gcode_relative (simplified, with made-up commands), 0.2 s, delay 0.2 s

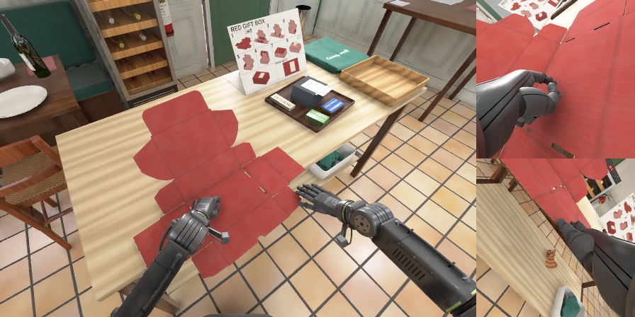R 456 -256 754, 21 -3 -98, 75 65 14, 25, tips 47 87 63, 22 120 79, 3 129 86, -15 121 81, -34 105 70. L 430 78 781, 15 -5 -99, -98 9 -15, 0, tips 28 -65 80, 24 -93 102, 4 -34 54, -9 -32 50, -18 -32 46. Base. Head 0 50. Camera 128 -2 1418, 64 0 -77, 0 -100 0

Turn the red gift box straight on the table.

T1 G91 G1 X-6.0 Y-3.2 Z1.7 A0.1 B0.1 C-0.2 S24.8
T1 M100 (index) 0.1 0.2 1.1
T2 G91 G1 X0.0 Y0.0 Z0.0 A-0.1 B0.1 C-0.5 S0.0
T2 M100 (index) -0.2 1.0 -0.3
